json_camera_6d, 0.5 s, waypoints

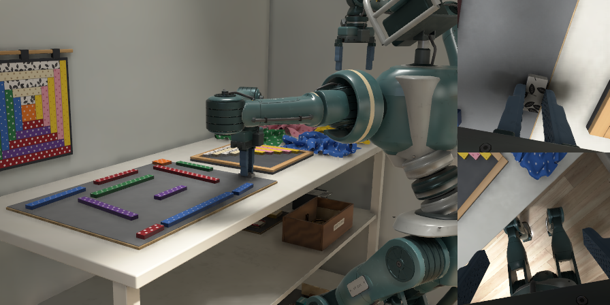R 394 -270 1675, -1 97 22, 89 -9 44, 110. L 52 52 1531, -1 98 22, 51 -18 84, 21. Base. Camera 419, 1 -97 -22
{"right": {"position": [0.394, -0.270, 1.675], "rotation": [-0.448, -0.205, 0.870, 0.894, -0.090, 0.439], "gripper": 0.110}, "left": {"position": [0.052, 0.052, 1.531], "rotation": [-0.858, -0.119, 0.500, 0.514, -0.183, 0.838], "gripper": 0.021}, "base": [0.000, 0.000, 0.000]}

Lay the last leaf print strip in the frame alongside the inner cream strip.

{"right": {"position": [0.394, -0.270, 1.675], "rotation": [-0.448, -0.205, 0.870, 0.894, -0.090, 0.439], "gripper": 0.110}, "left": {"position": [0.052, 0.005, 1.550], "rotation": [-0.940, -0.083, 0.330, 0.340, -0.205, 0.918], "gripper": 0.016}, "base": [0.000, 0.000, 0.000]}
